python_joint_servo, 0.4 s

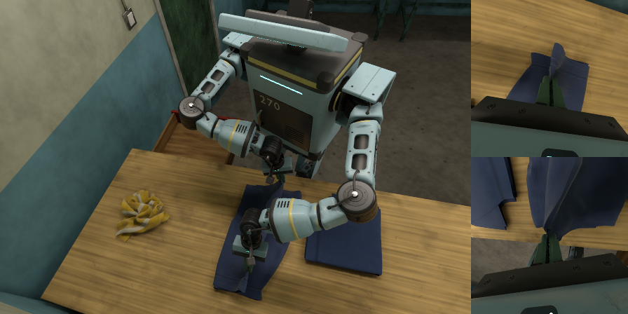R joints 91 -1 -105 108 84 -65 75, 224 111 948, -13 18 -97, 56 -80 -22, 3. L joints 88 30 -106 83 57 -66 91, 571 212 910, 40 18 -90, 42 -91 1, 3. Torso joints 520. Base. Camera 722 406 1893, -40 -44 -80, -64 76 -10
right.servo_j([1.593, -0.022, -1.838, 1.888, 1.460, -1.133, 1.303])
right.gripper.move(0.003)
left.servo_j([1.543, 0.522, -1.858, 1.453, 0.992, -1.158, 1.591])
left.gripper.move(0.003)
torso.move(0.520)
base.move(0.000, 0.000, 0.000)

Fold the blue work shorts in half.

right.servo_j([1.520, -0.146, -1.901, 1.774, 1.378, -1.127, 1.380])
right.gripper.move(0.001)
left.servo_j([1.497, 0.558, -1.866, 1.448, 0.969, -1.113, 1.577])
left.gripper.move(0.002)
